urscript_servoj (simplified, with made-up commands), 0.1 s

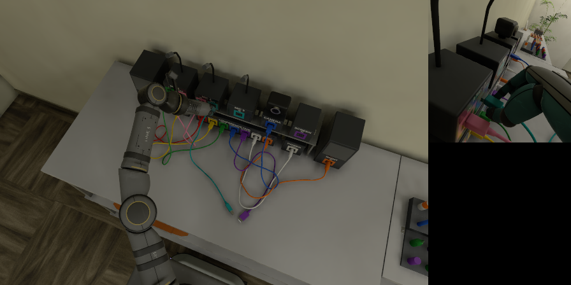R joints 128 -73 96 40 27 83 110, 629 154 148, 47 -8 -88, -1 -100 8, 7, tips 12 26 104, 13 55 106, 5 38 53. Torso joints 494. Base. Camera 162 -66 1000, 39 17 -91, 38 -93 -1
servoj([2.2265, -1.2702, 1.6784, 0.6976, 0.4757, 1.4556, 1.9232])
rq_move(232)
set_thumb([0.012, 0.026, 0.104])
set_index([0.013, 0.055, 0.106])
set_middle([0.005, 0.038, 0.053])
set_torso([0.494])
set_base([0.000, 0.000, 0.0000])

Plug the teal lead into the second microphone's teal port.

rq_move(223)
set_thumb([0.012, 0.024, 0.104])
set_index([0.013, 0.056, 0.105])
set_middle([0.005, 0.038, 0.054])
set_base([0.000, 0.000, 0.0001])
